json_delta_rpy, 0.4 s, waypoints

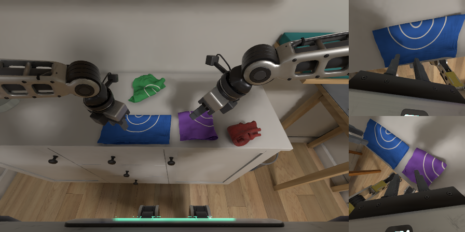R 385 -75 928, 12 45 -89, 74 -64 -22, 40. L 375 189 872, 9 -2 -100, -39 -92 -1, 37. Base. Head 0 54. Camera 113 0 1286, 58 0 -81, 0 -100 0

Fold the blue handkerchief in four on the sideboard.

{"right": {"position": {"x": 12.0, "y": -19.7, "z": 12.2}, "rotation": {"roll": -5.9, "pitch": -11.9, "yaw": 19.5}}, "left": {"position": {"x": 11.6, "y": -40.4, "z": -25.2}, "rotation": {"roll": 1.2, "pitch": 5.0, "yaw": 23.1}}}
